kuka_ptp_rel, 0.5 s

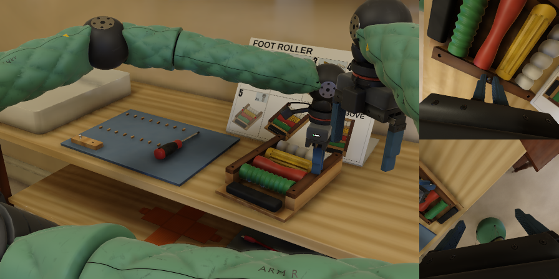R joints 134 78 -114 116 -75 102 -113, 603 -497 249, 1 0 -100, -48 -88 -1, 110. L joints 102 -12 -107 59 110 -80 166, 814 -353 68, 0 0 -100, 99 16 0, 14. Torso joints 465. Base. Camera -125 -674 611, 75 50 -44, 56 -83 0

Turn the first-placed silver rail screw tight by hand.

L: PTP_REL {A1 0.16, A2 0.11, A3 -0.12, A4 0.39, A5 -0.29, A6 0.22, A7 0.49}
L: GRIP(0.4)
